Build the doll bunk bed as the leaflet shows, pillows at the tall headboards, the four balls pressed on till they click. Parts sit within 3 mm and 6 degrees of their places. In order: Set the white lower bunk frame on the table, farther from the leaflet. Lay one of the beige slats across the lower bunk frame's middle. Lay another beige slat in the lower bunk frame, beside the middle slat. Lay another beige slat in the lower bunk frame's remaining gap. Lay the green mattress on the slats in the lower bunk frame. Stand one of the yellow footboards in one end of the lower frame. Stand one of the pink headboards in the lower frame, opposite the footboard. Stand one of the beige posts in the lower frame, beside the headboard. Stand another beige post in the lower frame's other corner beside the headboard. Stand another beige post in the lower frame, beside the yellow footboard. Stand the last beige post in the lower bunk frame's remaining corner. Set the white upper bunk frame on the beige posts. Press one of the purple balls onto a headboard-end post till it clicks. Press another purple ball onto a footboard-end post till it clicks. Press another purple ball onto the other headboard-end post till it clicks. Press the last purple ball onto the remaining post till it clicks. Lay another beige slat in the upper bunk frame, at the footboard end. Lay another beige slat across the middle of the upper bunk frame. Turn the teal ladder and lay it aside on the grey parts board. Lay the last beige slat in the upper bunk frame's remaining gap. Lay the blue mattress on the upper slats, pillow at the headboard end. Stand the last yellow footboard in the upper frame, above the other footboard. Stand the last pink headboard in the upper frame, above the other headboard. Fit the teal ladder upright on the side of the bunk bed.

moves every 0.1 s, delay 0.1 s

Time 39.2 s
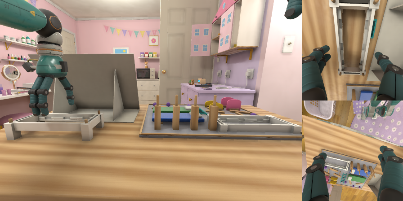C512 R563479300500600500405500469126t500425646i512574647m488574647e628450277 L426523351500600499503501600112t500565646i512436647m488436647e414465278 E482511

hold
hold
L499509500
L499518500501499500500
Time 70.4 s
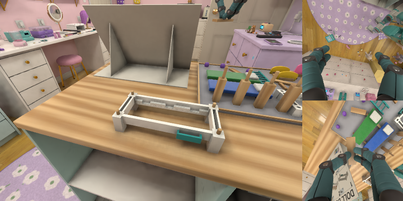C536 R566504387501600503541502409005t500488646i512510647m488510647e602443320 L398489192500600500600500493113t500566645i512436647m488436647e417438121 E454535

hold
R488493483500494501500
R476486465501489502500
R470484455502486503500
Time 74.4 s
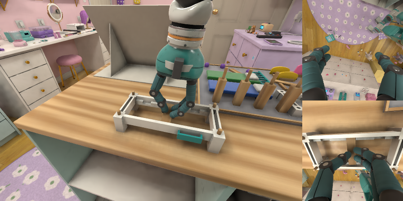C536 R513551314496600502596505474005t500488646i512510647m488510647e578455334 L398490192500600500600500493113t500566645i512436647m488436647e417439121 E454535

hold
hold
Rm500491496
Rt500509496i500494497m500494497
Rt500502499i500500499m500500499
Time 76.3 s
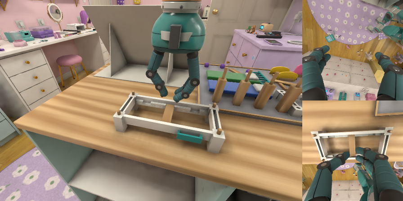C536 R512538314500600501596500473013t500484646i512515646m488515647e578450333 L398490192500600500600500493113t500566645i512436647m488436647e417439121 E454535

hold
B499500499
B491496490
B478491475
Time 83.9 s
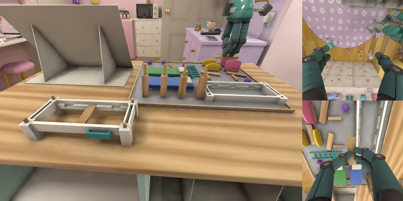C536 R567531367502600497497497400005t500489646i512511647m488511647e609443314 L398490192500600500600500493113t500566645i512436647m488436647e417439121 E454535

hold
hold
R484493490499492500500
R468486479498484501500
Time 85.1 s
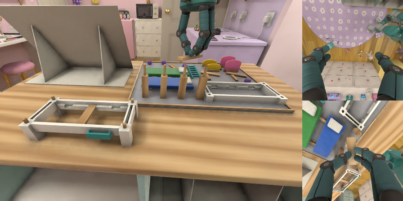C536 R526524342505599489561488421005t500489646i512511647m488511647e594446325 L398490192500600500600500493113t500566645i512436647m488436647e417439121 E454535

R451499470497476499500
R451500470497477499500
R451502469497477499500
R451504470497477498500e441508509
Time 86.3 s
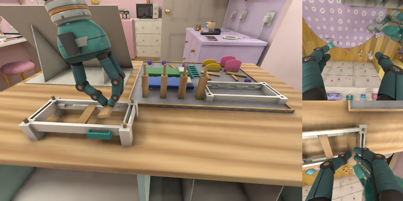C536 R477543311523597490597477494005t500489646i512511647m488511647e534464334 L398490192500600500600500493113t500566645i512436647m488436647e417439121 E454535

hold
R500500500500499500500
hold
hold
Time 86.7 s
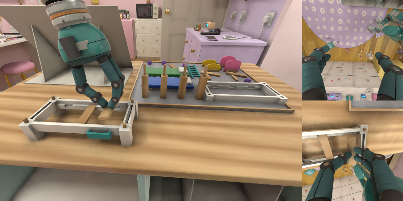C536 R477543311522597490597477495005t500489646i512511647m488511647e533465334 L398490192500600500600500493113t500566645i512436647m488436647e417439121 E454535

R499507504501501501500
R498513507502501502500
R498511505501501502500
R499505503501500501500
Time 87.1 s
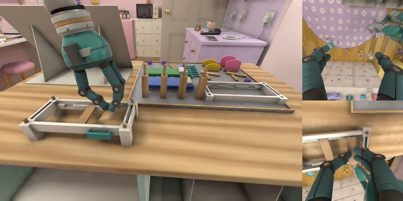C536 R476547313521597492598479494005t500489646i512511647m488511647e534466334 L398490192500600500600500493113t500566645i512436647m488436647e417439121 E454535

R500505500504499500500
R501507498507499499500
R500507498505499500500
R500505500
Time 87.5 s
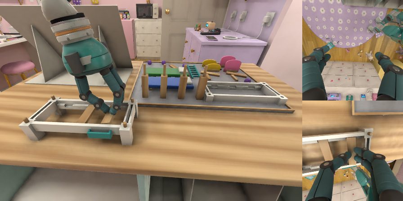C536 R476549313521598498598479494005t500489646i512511647m488511647e532467334 L398490192500600500600500493113t500566645i512436647m488436647e417439121 E454535

R499504500
R499502500500500501500
R500502500500500506500
R503502500501500511500
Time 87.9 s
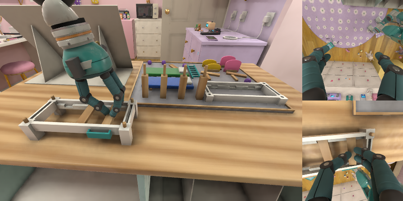C536 R476550313519598499598481494005t500489646i512511647m488511647e532467334 L398490192500600500600500493113t500566645i512436647m488436647e417439121 E454535

R505504500501500513500
R504504500500500513500
R502503500500500508500
hold
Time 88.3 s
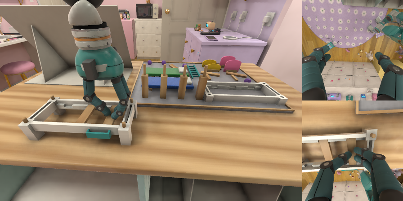C536 R477552313501600500600499494005t500489646i512511647m488511647e542467336 L398490192500600500600500493113t500566645i512436647m488436647e417439121 E454535

hold
R500501500m500490496
Rt500509496i500494497m500493497
Rt500501498i500499499m500499499
Rt500496500i500503500m500503500
Rt500495500i500504500m500504500
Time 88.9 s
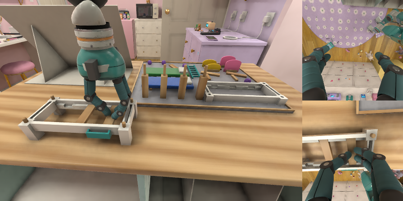C536 R477552313500600500600500494005t500489646i512511647m488511647e543467336 L398490192500600500600500493113t500566645i512436647m488436647e417439121 E454535

R500500500t500495500i500505500m500504500
Rt500496500i500503500
Ri500501500
Rt500500501
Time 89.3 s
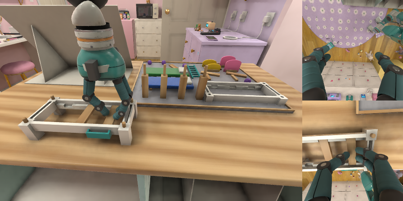C536 R477552313500600500600500494014t500484645i512515646m488514647e543467336 L398490192500600500600500493113t500566645i512436647m488436647e417439121 E454535

Rt500501500
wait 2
R500488500500501500500e501490501
R502474501500502500500e505482501
R509461507500507500500e516476501
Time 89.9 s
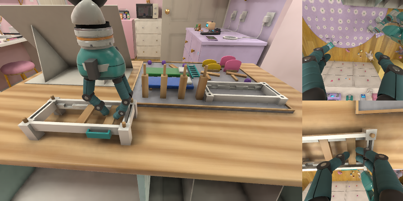C536 R477550313500600500600500494014t500484645i512515647m488515646e543466336 L398490192500600500600500493113t500566645i512436647m488436647e417439121 E454535

R518455514500512500500
R528461522500517500500
R536472528500521500500
R542481533500524499500
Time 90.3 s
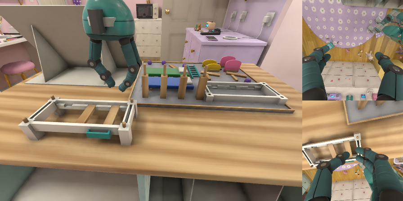C536 R484533319499600500597501477014t500484645i512515647m488515646e555456337 L398490192500600500600500493113t500566645i512436647m488436647e417439121 E454535

R543489535500525499500
R544495536500525500500
R544498535500525500500
R544499536500525499500
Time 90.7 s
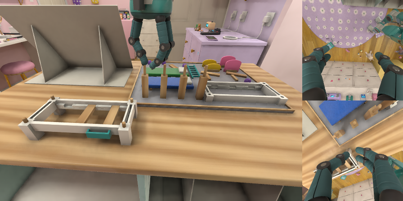C536 R503527333500600501583501444014t500484645i512515647m488515646e576451334 L398490192500600500600500493113t500566645i512436647m488436647e417439121 E454535

R544500536500525499500
R544501536500525499500
R544500536500525500500
R544500536500525500500
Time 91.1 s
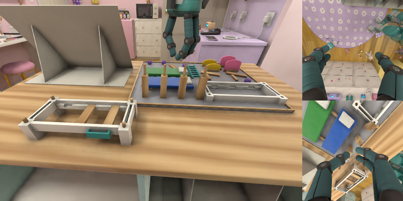C536 R523527349501600500556500417014t500484645i512515647m488515646e591448328 L398490192500600500600500493113t500566645i512436647m488436647e417439121 E454535

R544500536500526499500
R544501537500526499500
R544503537500525499500
R544506536500525499500
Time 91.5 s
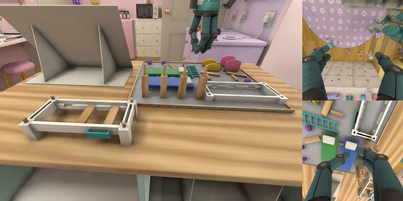C536 R542527364501600500520500402014t500484645i512515647m488515646e599447323 L398490192500600500600500493113t500566645i512436647m488436647e417439121 E454535

R543509535501524500500
R542516535501524500500e498503501
R539524533500523499500
R531535527500520499500
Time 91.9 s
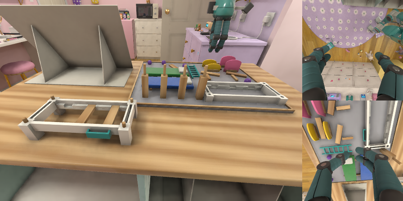C536 R561531380502600499483500401014t500484645i512515647m488515646e601447322 L398489192500600500600500493113t500566645i512436647m488436647e417439121 E454535

R524542520501516500500
R514539512501510500500
R506530505500505499500
R501517501
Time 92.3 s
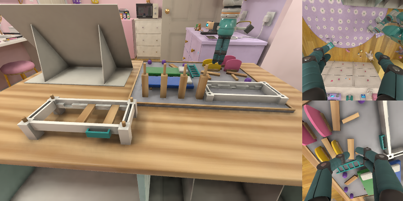C536 R572547388502600499460500408014t500484645i512515647m488515646e595454327 L398489192500600500600500493113t500566645i512436647m488436647e417438121 E454535

R500506500501501500500
R500500500
hold
R500501500
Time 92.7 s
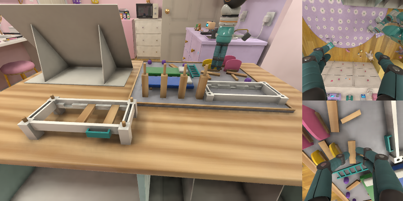C536 R573551389502600499458500409014t500484645i512515647m488515646e594456328 L398489192500600500600500493113t500566645i512436647m488436647e417438121 E454535

R500507500
R500513500
R500514500500501500500
R500512500
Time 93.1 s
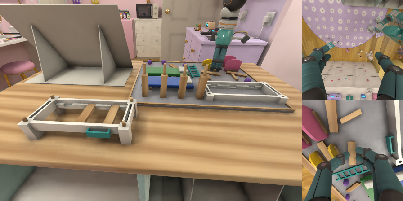C536 R573554389503600499458500409014t500484645i512515647m488515646e594458328 L398489192500600500600500493113t500566645i512436647m488436647e417438121 E454535

R500507500
hold
hold
hold
Rt500505500i500495500m500495500
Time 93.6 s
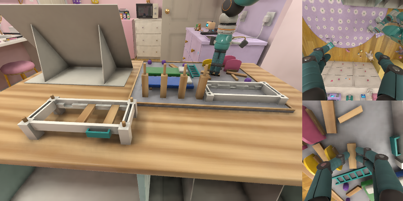C536 R573557389502600499458501409014t500484645i512515647m488515646e593459329 L398489192500600500600500493113t500566645i512436647m488436647e417438121 E454535

hold
Rt500505500i500495500m500495500
Rt500505500i500495500m500495500
Rt500501500i500498500m500498500
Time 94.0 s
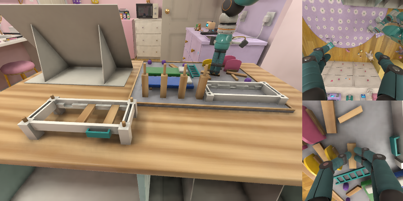C536 R573557389502600500458501409005t500489646i512511647m488511647e593459329 L398489192500600500600500493113t500566645i512436647m488436647e417438121 E454535

Rt500504498i500497498m500497498
Rt500509496i500493497m500493497
Rt500512494i500491496m500491496
hold
R500494500500499500500
R499482499500498500500
R494465497501496500500
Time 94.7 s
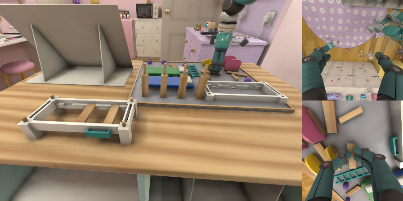C536 R573555389502600499459501409005t500489646i512511647m488511647e593459329 L398489192500600500600500493113t500566645i512436647m488436647e417438121 E454535

R487451492501492500500
R479449487501488500500
R472456483501486500500
R476471485501488500500
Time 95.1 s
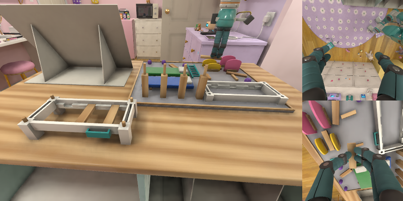C536 R566536385502600502471502404005t500489646i512511647m488511647e599450324 L398489192500600500600500493113t500566645i512436647m488436647e417438121 E454535

R488487493
hold
hold
hold
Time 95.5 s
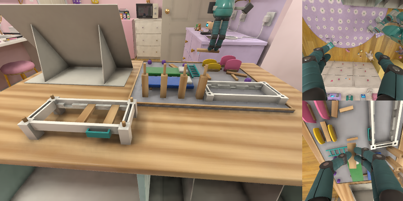C536 R561530382502600503479503402005t500489646i512511647m488511647e600447322 L398489192500600500600500493113t500566645i512436647m488436647e417438121 E454535

R483493490501493500500
R466486480501485500500
R455484474502481501500
R452487472502479501500
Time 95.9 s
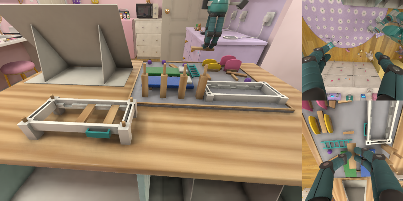C536 R551526377501600504493504400005t500489646i512511647m488511647e600447322 L398489192500600500600500493113t500566645i512436647m488436647e417438121 E454535

R450491471502478501500e487497508
R450494471502478501500
R449496471502478501500
R449500471501478501500
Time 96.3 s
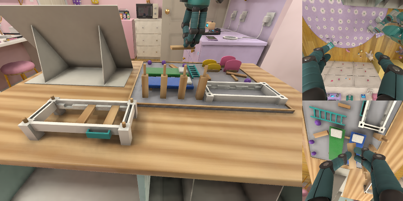C536 R529523365498600508525508404005t500489646i512511647m488511647e595446325 L398490192500600500600500493113t500566645i512436647m488436647e417439121 E454535

R449500472501478502500
R449500471501478503500
R450499471502478503500e468503512
R450499471502479502500e465502511
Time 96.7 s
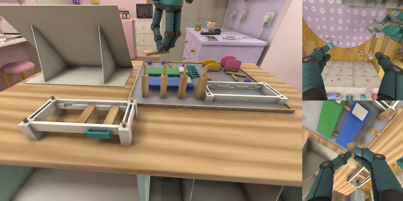C536 R509523354493599508552510415005t500489646i512511647m488511647e584449331 L398490192500600500600500493113t500566645i512436647m488436647e417439121 E454535

R450500472501479502500e462504510
R449500472501478503500
R450501472501478503500
R450500472500478502500
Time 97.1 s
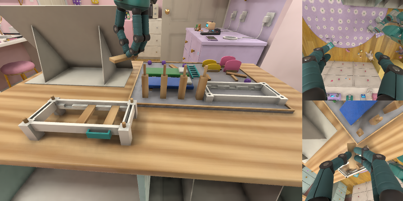C536 R484523340487599506578514439005t500489646i512511647m488511647e568451335 L398490192500600500600500493113t500566645i512436647m488436647e417439121 E454535

R449502471500478502500
R449506472500478503500
R451513473500479503500e455511497
R453520474500480503500
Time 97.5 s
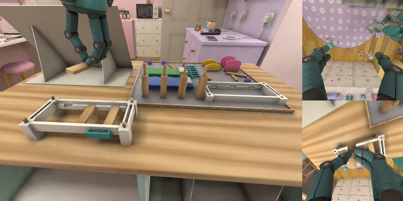C536 R462525328483598501593517468005t500489646i512511647m488511647e548455336 L398490192500600500600500493113t500566645i512436647m488436647e417439121 E454535

R460531478500482503500
R469539484500486503500
R483538491500491502500
R493529496500495501500
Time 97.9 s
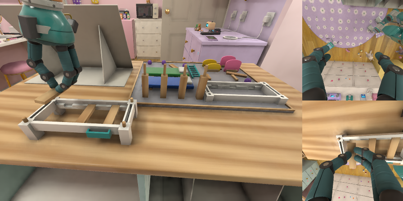C536 R446539319480598496598519491005t500489646i512511647m488511647e531463334 L398489192500600500600500493113t500566645i512436647m488436647e417438121 E454535

R499516500
hold
R500500500
hold
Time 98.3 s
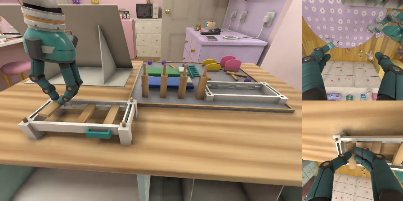C536 R446545319480598495598520494005t500489646i512511647m488511647e529468333 L398489192500600500600500493113t500566645i512436647m488436647e417439121 E454535

R500501500
R500505501500500501500
R500508502500500502500
R501506502
R500502502
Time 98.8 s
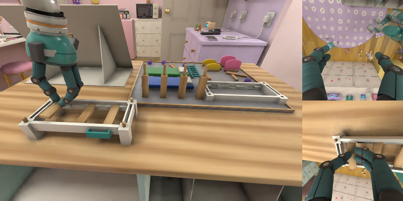C536 R446547319478598495598521494005t500489646i512511647m488511647e529469333 L398489192500600500600500493113t500566645i512436647m488436647e417439121 E454535

R500503500504501500500
R500506498507501499500
R499507498505501499500
R500506499
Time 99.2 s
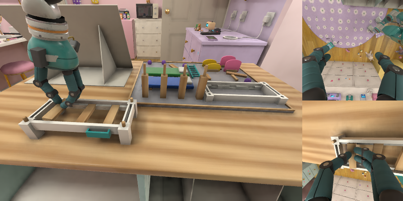C536 R446549319478598501597522495005t500489646i512511647m488511647e528469333 L398489192500600500600500493113t500566645i512436647m488436647e417439121 E454535

R501504500
hold
R499501501500500495500
R498503501500500489500
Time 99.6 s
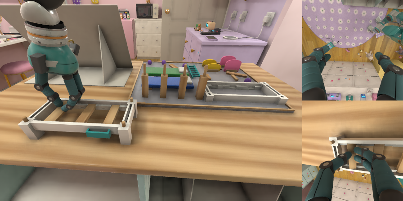C536 R446550319479598502598521494005t500489646i512511647m488511647e528470332 L398489192500600500600500493113t500566645i512436647m488436647e417439121 E454535

R496504500500500486500
R496504500499500486500
R497502500
R499501499500500497500
